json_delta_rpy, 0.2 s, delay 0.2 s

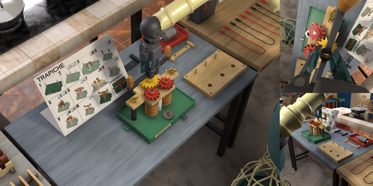R 715 175 225, 0 1 -100, 100 -8 0, 37. Base. Camera 43 1128 1407, 40 -52 -75, -80 -61 0

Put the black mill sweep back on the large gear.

{"arm": {"position": {"x": 0.4, "y": -0.4, "z": -4.5}, "grip": 0.25}}
